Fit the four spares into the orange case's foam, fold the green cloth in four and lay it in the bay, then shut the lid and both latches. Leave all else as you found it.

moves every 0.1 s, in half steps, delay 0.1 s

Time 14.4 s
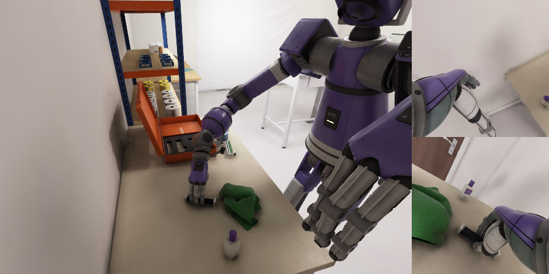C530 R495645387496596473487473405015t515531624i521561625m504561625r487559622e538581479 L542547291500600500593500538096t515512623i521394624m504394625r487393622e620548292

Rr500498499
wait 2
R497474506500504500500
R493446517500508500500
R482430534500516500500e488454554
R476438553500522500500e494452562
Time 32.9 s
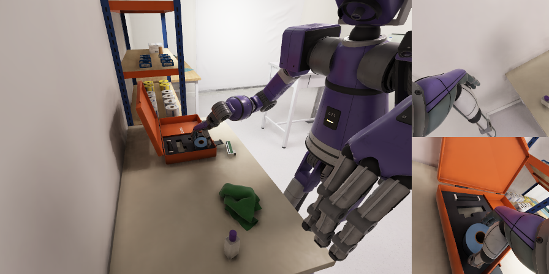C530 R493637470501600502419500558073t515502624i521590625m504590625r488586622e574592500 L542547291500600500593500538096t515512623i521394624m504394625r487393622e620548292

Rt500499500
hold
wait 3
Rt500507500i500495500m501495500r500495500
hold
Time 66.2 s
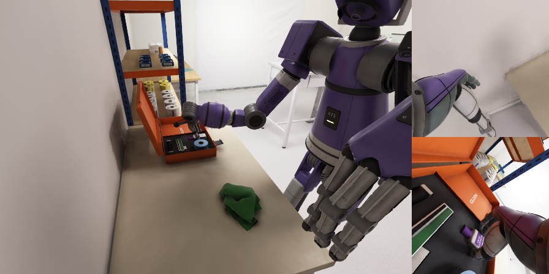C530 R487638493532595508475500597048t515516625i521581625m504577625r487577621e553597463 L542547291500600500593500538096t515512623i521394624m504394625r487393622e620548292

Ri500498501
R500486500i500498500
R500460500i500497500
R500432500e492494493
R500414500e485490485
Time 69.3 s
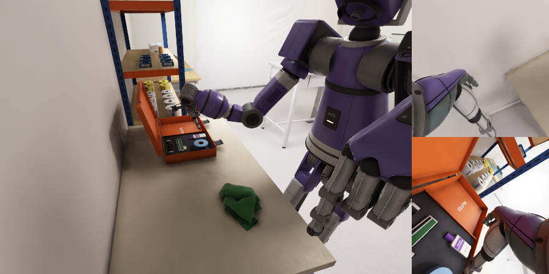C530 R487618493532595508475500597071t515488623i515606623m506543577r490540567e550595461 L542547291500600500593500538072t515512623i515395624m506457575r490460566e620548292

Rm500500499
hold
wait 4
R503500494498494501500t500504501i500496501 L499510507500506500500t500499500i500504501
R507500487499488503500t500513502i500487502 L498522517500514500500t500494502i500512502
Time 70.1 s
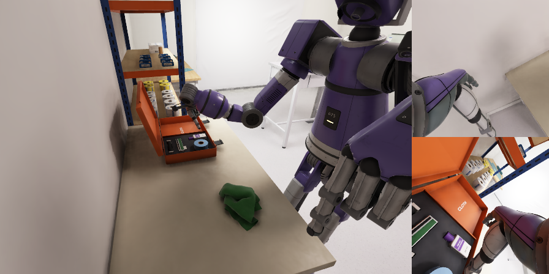C530 R487618493532595508475500597072t515488623i515606623m506543574r490540566e550595461 L542547291500600500593500537072t515512623i515395624m506457575r490460566e620548292

R512502480497482504500t500518502i500482502 L497534529500526500500t500488501i500517501
R516502474496476505500t500515501i500485501 L498546539500534500500t500485501i500514501
R520502465494468505500t500512500i500488500 L496554545500538500500i500511500
R523502461492464506500t500512500i500489500 L496554545500538500500t500490500i500512500
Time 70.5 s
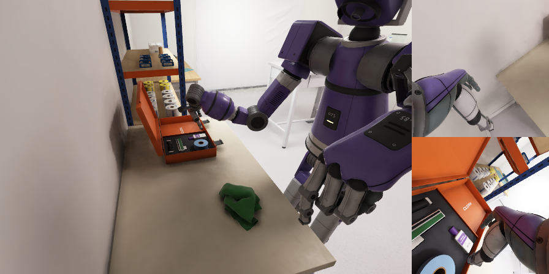C530 R489619489527596510461501592045t515506625i515587626m506543574r490540566e555598461 L541555298500600500598500518049t515498625i515413626m506457575r490460566e623551293

R523504458492464506500t500512500i500489500 L496554545500538500500t500488500i500511500
R524504460492464506500t500508499i500494499m500500499r500500499 L495554547500538500500t500489500i500505500
R523504458492462506500t500498500i500499500m501500500r499500500 L495554547502540499500t500490500i500504500
R523502458493462508500t500501500i500499500r499500500 L495554547502540499500t500499499i500505499
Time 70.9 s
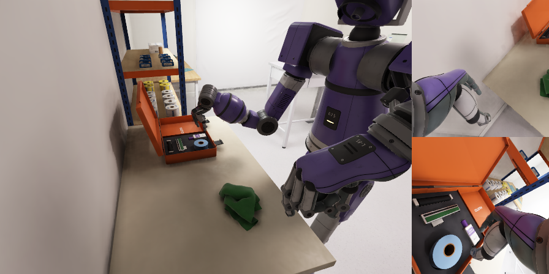C530 R493619481521597511441503580027t515518624i515576625m506543574r490540566e566603460 L540565306500600499600500494032t515487625i515424626m506457575r490460566e626557294

R523502458493462508500t500506499i500492499m500500499r500500499 L495556546501540502500t500491498i501515497m500500497r500499498
R523504461492464506500t501518497i502482497m500500497r501500497e550510517 L495556546501538502500t500498500i499500500m500499500r501500500
R523504461492464506500t500501500i500499500m499500500r501500500e546506541 L496554545500538500500t500494500i500503500m500499500r500500499
R523504461492462506500i499507501m500500502e546500562 L495556547500540500500t500501501i500493501m500500502r500500501
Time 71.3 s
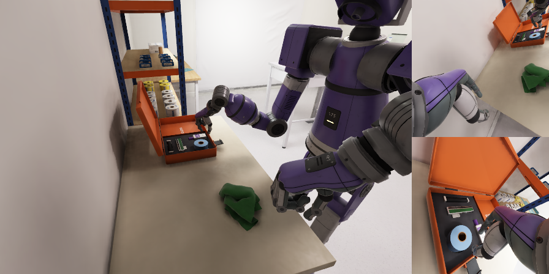C530 R498620472511599511419503559012t516527623i516564624m506543572r490540564e577607462 L539578317500600500593500463022t515480624i515430625m506456573r490460566e626562297

R524504460492462506500r500500502e542498564 L495554547500538500500
R524502460492462506500e543496548 L495554547500538500500t500502500
R524504460492464506500 L496556545502538499500
R523502461492464506500 L496554545500540500500i499500500
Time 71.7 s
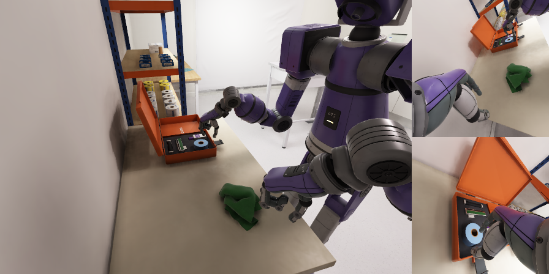C530 R503621463504600508406501534024t515520624i515574625m506543575r490540566e586606473 L538589327500600500579500439024t515480624i516426625m506457575r490459566e623568300

R523506461492464506500 L496556545500540500500
R523504461490462507500 L495554547500540500500
R523504461490462507500 L495552547500538500500
R523502461492462506500 L495552546500538500500
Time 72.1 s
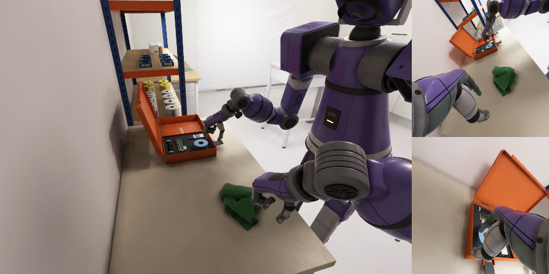C530 R508621455497600503400497508025t515519624i515574625m506543575r490540566e595606478 L537601336500600500558500419024t515480624i515426625m506457575r490459566e619574304

R523502461492462506500 L495556546500538500500
R523504461492462506500 L495556546500538500500
R523504461492462506500 L496556545500538500500
R523504461492462506500 L497556538500534500500
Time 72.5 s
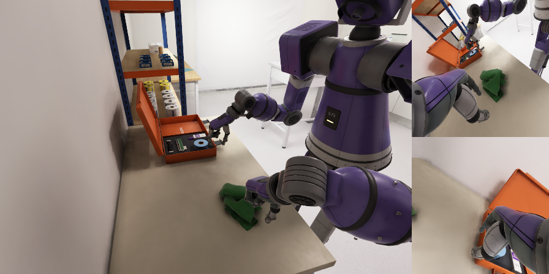C530 R512622446493600496402492481025t515519624i515574625m506543575r490540566e601603484 L536612346500600500534500406024t515480624i515426625m506457575r490459566e612578309

R523504461490462507500 L497556529500522500500
R523504461490464507500 L499546516
R523504461492462506500 L501528506
R523504461493462508500 L501508502500500500500
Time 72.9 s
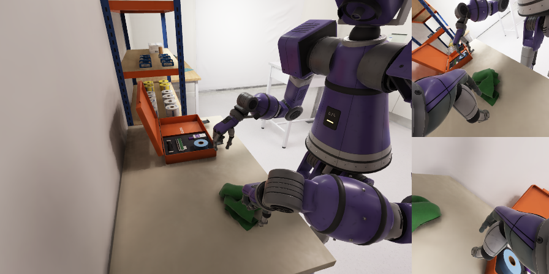C530 R517623439490599489410486459025t515519624i515574625m506543575r490540566e604600491 L536622351500600500521500402024t515480624i515426625m506457575r490459566e609582314

R521504462492462506500
R523504461492462506500
R521504462492464506500
R523504461490462507500
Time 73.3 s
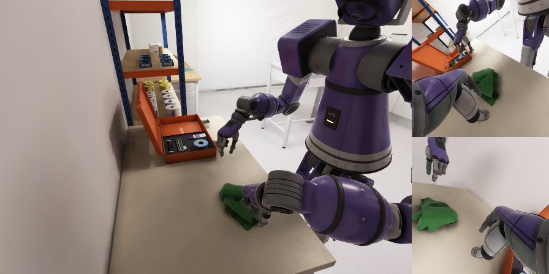C530 R522623429489598481427479435025t515519624i515574625m506543575r490540566e602596499 L536623351500600500521500402024t515480624i515426625m506457575r490459566e609582314

R521504462490462507500
R520504460492462506500
R520504460492462506500
R521502462492462506500
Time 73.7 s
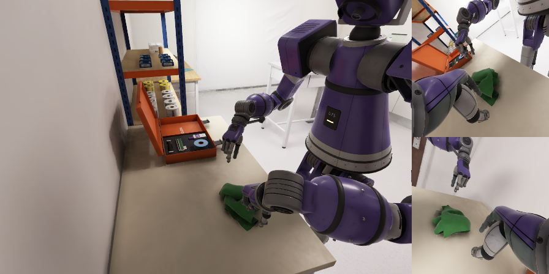C530 R526624422490596473446472421025t515519624i515574625m506543575r490540566e596592505 L536623351500600500521500402024t515480624i515426625m506457575r490459566e609582314

R521502462492462506500
R520504460492462506500
R520504460492462506500e459500494
R521504462492464506500
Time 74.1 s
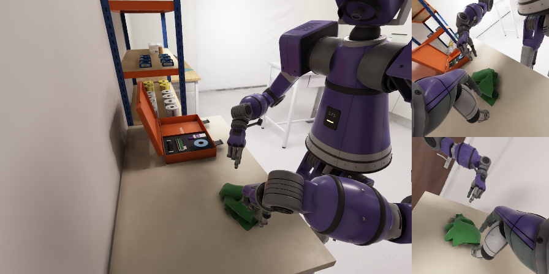C530 R530625413494594466471466411025t515519624i515574625m506543575r490540566e586589508 L536623351500600500521500402024t515480624i515426625m506457575r490459566e609582314

R519506463492464506500
R516512467492464506500 L500500500
R514522475496476505500
R510530481
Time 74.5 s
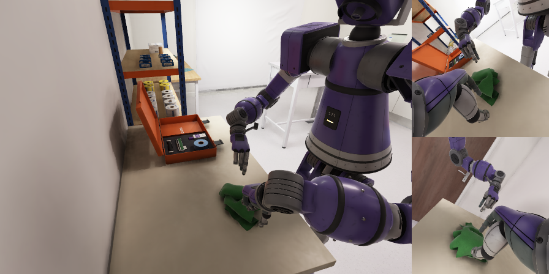C530 R534626406499592460496460408025t515519624i515574625m506543575r490540566e578590505 L536623351500600500521500402024t515480624i515426625m506457575r490459566e609582314

R506522490
R503510496 L500500500
hold
hold
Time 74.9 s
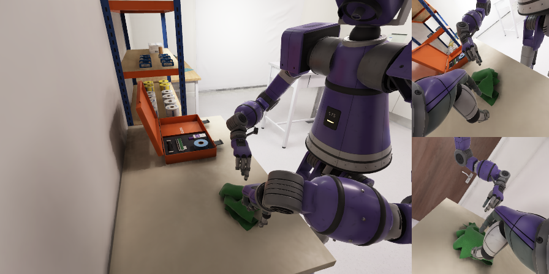C530 R536630403500591459501459409025t515519624i515574625m506543575r490540566e578592502 L536623351500600500521500402024t515480624i515426625m506457575r490459566e609582314

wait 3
R502526483496496500500
R506550468493490499500
R507558469
R502552483497496499500
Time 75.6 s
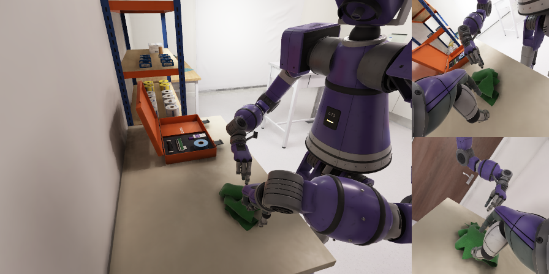C530 R537636400502590457503457410025t515519624i515574625m506543575r490540566e578595499 L536623351500600500521500402024t515480624i515426625m506457575r490459566e609582314

R497538508503498501500
R492522529507500501500
R486510546512500501500
R483506554513500500500
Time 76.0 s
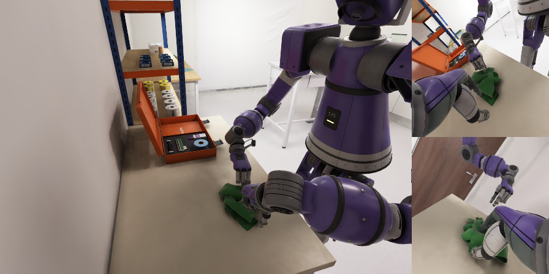C530 R536644400503591458505458409024t515521624i515574625m506543575r490540566e578596496 L536623351500600500521500402024t515480624i515426625m506457575r490459566e609582314

R482506552519496501500
R487506548524492503500t499496501
R488506542529488503500t499494501
R488508538530486502500
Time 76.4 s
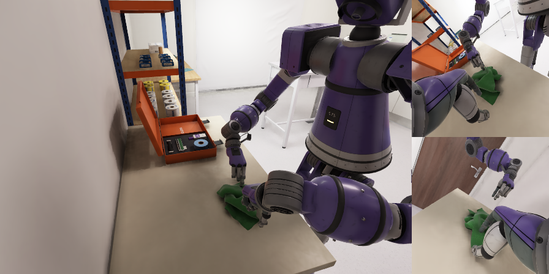C530 R533645411502595470508470405021t516523624i515574625m506543575r490540566e575592502 L536623351500600500521500402024t515480624i515426625m506457575r490459566e609582314

R491506530526490502500t499493501
R495506521517494502500t499492501
R498504510
Rt499493500
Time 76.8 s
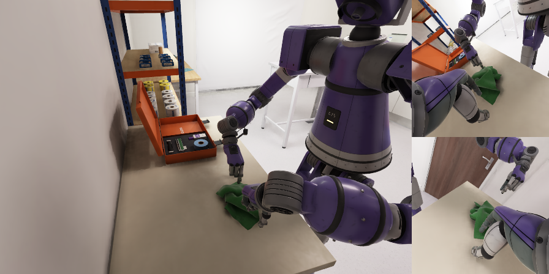C530 R531645417502599487515486402023t515521624i515574625m506543575r490540566e569589503 L536623351500600500521500402024t515480624i515426625m506457575r490459566e609582314

R499504503
hold
hold
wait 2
R501490481490502498500t500496501
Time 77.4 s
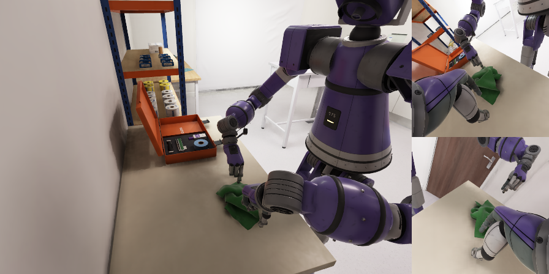C530 R531645418502599487516487402026t515518624i515574625m506543575r490540566e569588503 L536623351500600500521500402024t515480624i515426625m506457575r490459566e609582314

R504478460480504497500
R504480448476504497500t500500501
R505494454478504498500t500504500
R502512478490502498500
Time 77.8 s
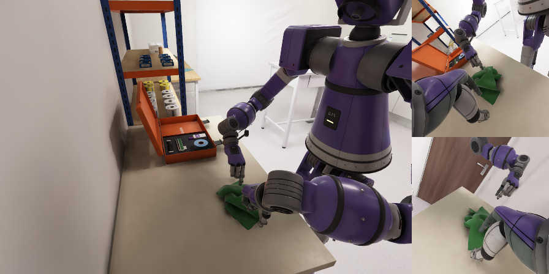C530 R532642410503597475513475404029t515515625i515574625m506543575r490540566e570591501 L536623351500600500521500402024t515480624i515426625m506457575r490459566e609582314

R499524503502500499500
R494522528514498502500
R492516545522498504500
R492512545522496502500t500495500
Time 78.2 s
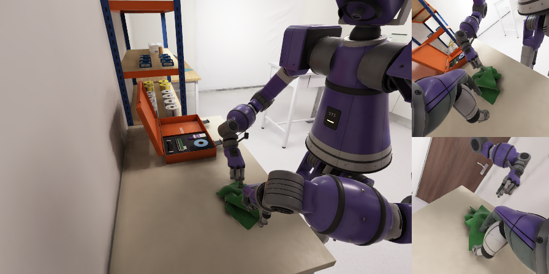C530 R532645410503597476513476404020t515524624i515574625m506543575r490540566e570592499 L536623351500600500521500402024t515480624i515426625m506457575r490459566e609582314

R494510537517494502500t500492501
R496508522t500490501
Rt500489501
Rt500488501
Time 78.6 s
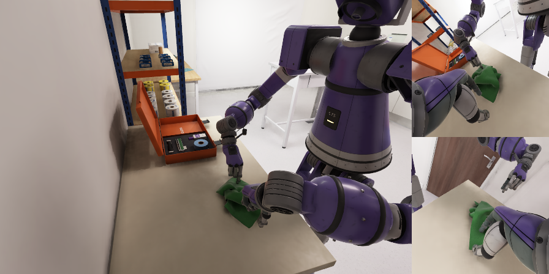C530 R530646417502599488516488402020t515524623i515574625m506543575r490540566e568589502 L536623351500600500521500402024t515480624i515426625m506457575r490459566e609582314

hold
R502508504t500490501
hold
Rt500491502
Rt500491502
Rt500499501i500497500m500500499
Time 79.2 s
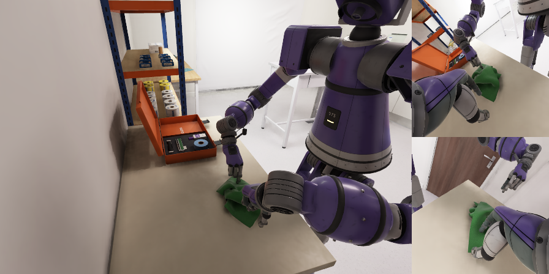C530 R530645417502599488516488402024t515520624i515574625m506543575r490540566e568589502 L536623351500600500521500402024t515480624i515426625m506457575r490459566e609582314

Rt501505499i501493499m500500497r500500497
Ri501495499 L498504505
R501504502t500502500i500498500m500500497r500500497 L496520522500502500500
R502498499t500495501i499505501m500500502r500500502 L494540544
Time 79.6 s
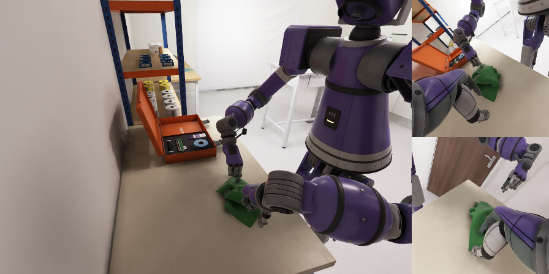C530 R530646417502599488516488402019t515522624i516570625m506543573r490540564e568588502 L536623351500600500521500402024t515480624i515426625m506457575r490459566e609582314

R504498491504500500500t500494501r500500503 L493560565498504501500
R505502484509500500500t500494501 L492568576
R503508485512500501500t500496501 L495568568500504500500
R503512492514500502500 L496562549
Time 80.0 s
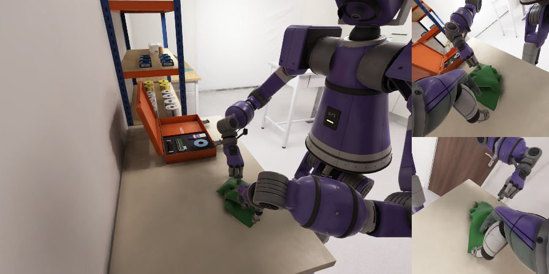C530 R531646416502600492516491402025t515519624i515574625m507543574r490540566e567589501 L534634363500600499519499402024t515480624i515426625m506457575r490459566e606588321

R501516497513500502500 L496554527
R500516500507500501500 L498542510
R501516502504500500500t500501500 L498524501499500503500
L500510500
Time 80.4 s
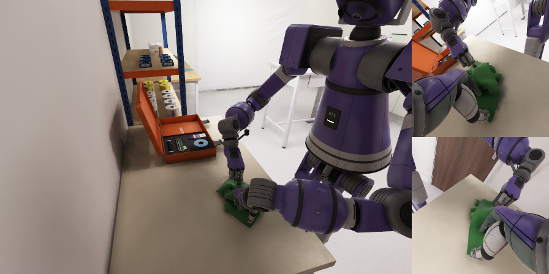C530 R531646415500600500516500401027t515517625i515574625m506543574r490540566e565590498 L534644370501600500518500402024t515480624i515426625m506457575r490459566e604591327

R502514504t499502500
hold
Rt499503499
Li501499501
Rt500504499
